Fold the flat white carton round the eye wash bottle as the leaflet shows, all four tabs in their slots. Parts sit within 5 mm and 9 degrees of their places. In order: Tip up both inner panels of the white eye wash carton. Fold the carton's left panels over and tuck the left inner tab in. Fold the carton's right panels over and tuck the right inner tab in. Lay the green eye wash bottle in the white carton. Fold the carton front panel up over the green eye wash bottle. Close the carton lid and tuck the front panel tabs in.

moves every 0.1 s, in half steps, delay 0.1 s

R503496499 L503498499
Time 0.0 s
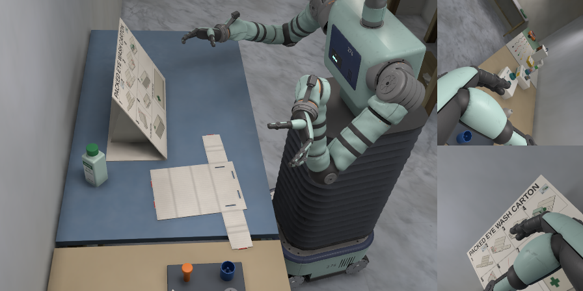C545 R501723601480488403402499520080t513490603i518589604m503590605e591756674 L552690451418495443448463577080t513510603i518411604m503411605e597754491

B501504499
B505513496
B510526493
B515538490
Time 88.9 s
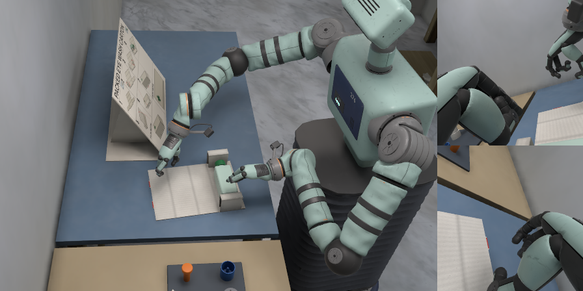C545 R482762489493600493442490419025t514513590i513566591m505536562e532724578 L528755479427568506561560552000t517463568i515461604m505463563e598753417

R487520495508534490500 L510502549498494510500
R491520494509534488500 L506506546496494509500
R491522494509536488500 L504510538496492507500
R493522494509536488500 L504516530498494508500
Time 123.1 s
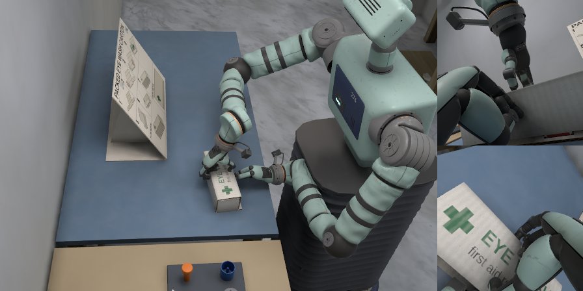C545 R521769495532595508408532479037t512504595i513572596m505537563e534729570 L533774497411546505541576550000t517463568i516465602m505464563e602764436

R506506501500500498500 L510498502501502496500i499497502
R506506501500500498500 L508498502500502498500i499497502
R506506501500500498500t503503501i500499499 Li500498501
R504504501500500498500
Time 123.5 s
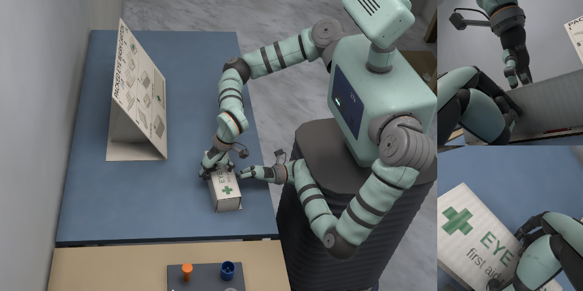C545 R521769495536593509409537480038t512503596i513571595m505537563e533728570 L534774498412548506544574550000t517463568i515461604m505464563e602764435

R504504501500500498500t503504500i501500500
R504502501500500498500t503505500i500501500
R504502499498500498500i500501501
R504502499498500498500i500501501
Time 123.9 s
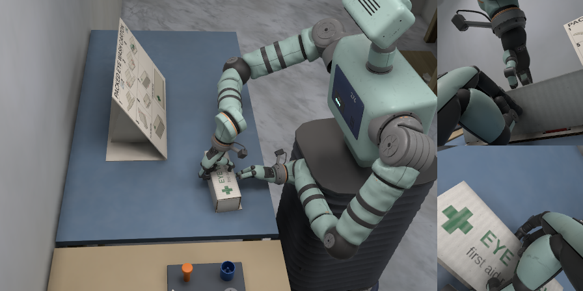C545 R521770495538592509410539480037t514504596i513572595m505537563e533728570 L535774498412548506544574550000t517463568i515461604m505464563e602764435

R504500501501500496500 Li499499500
hold
R502500498500500498500t499500499m501500500 Li499498501
Rt498499499 Li500498501
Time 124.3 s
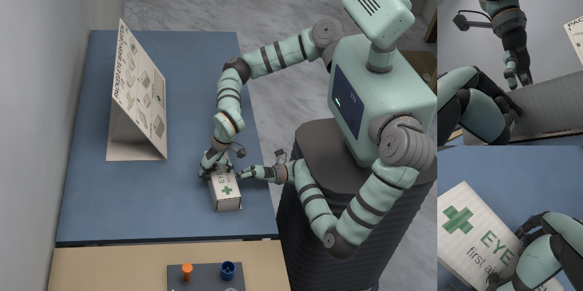C545 R521769495540591509411541480035t515507596i513573596m505537562e533728570 L534774498412548506544574550000t517463568i515462604m505464563e602764435

R506502501499500504500
R506502501498500510500t498498500
R506504501497502512500
R506504501498500510500t499499500m500499500 L500500500i499498501
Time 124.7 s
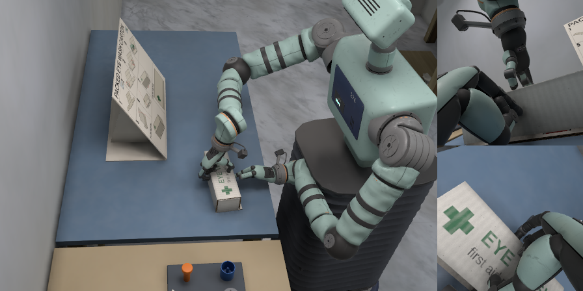C545 R521770494536593508409537480036t513506595i513573596m506537562e533728570 L535774498412548506544574550000t517463568i515461604m505464563e603764435

R505506503498500510500
R505506503498500510500m499500500 L500498500500500498500
Rt499499501
Li499497501
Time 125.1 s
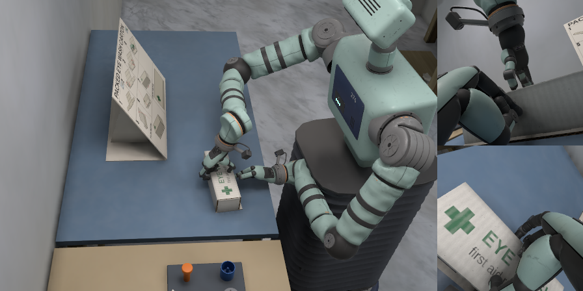C545 R521770494530595507407531479036t513506594i513573596m505536562e534729571 L534774498413548507545574550000t517463568i515461604m505464563e602764435

Rt499498502i499500500
hold
Rt499495505i500503503 L504498501i499497501
R498500502t499490509i500508509 L512496503
R491488502t497486509i500510509 L524488503i499497501
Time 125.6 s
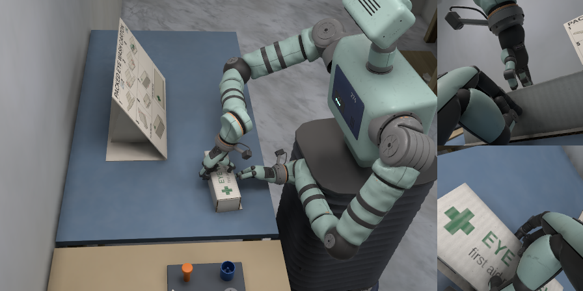C545 R520769494530595507407531479041t512503598i512577600m505537562e533728571 L535774498413549507545574550000t517463568i514458605m505464563e603764435

R492468507t498488505i501512504 L539472500i500501500
R495444513t502493502i501507500e488474510 L549456491
R498426528t503498500e485462523 L548440470
R500418545t502498500 L540432449
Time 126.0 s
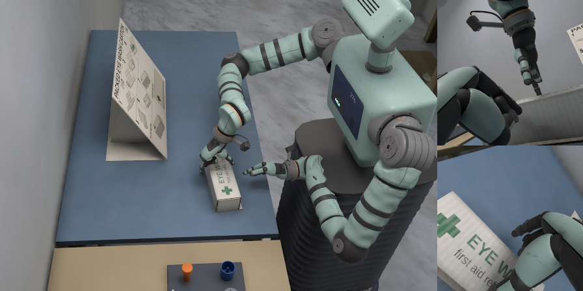C545 R519761496529595507407530479059t512491603i513588604m505537562e532725572 L543767496413549507545574550000t517463568i514459605m505464563e609766434

R502422566 L530432431i500501500e521474433
R503436577 L521440425e513466425
R503462552 L513464452
R502486519 L506486483
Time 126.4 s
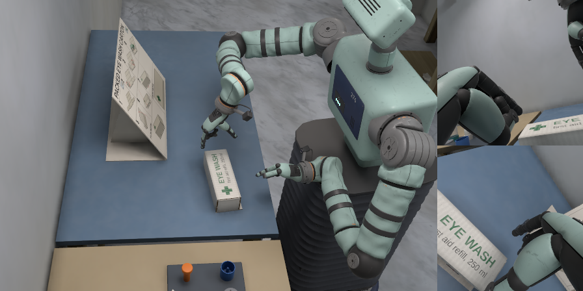C545 R519746510529596506407529479060t513489603i513589604m505537562e529714584 L549754482413549507546574550000t517463568i514460605m505464563e615761420

hold
L500498500
hold
R502496500
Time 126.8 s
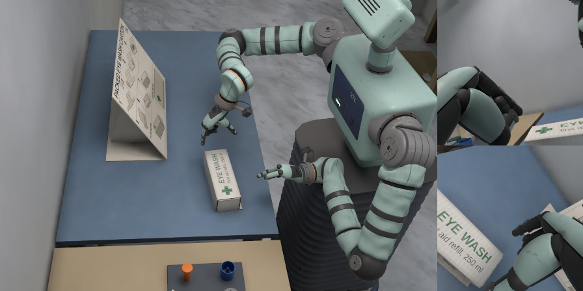C545 R519746511529595507407530479061t513489603i513589604m505537562e529713586 L549754481413549507545574550000t517463568i515461604m505464563e615760418

hold
hold
hold
hold
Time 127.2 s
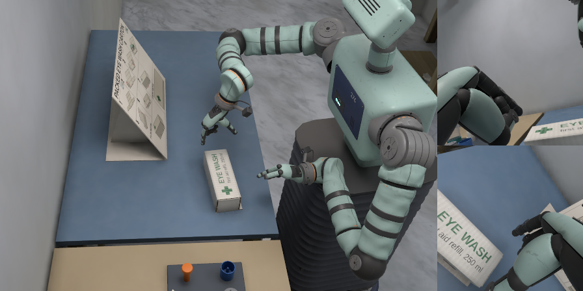C545 R519746511529595507407530479061t513489603i513589604m505537562e529712586 L549754481413548507545574550000t517463568i515461604m505464563e615760418

hold
hold
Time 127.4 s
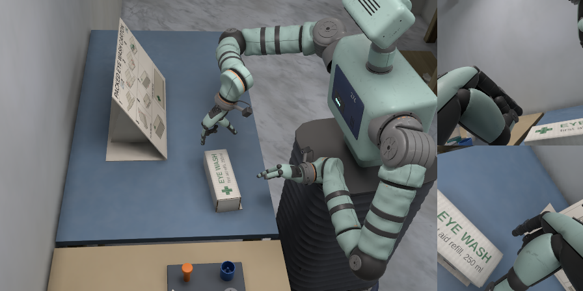C545 R519746511529595507407530479061t513489603i513589604m505537562e529712586 L549754481413548507545574550000t517463568i515461604m505464563e615760418

hold
hold
hold
hold
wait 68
done
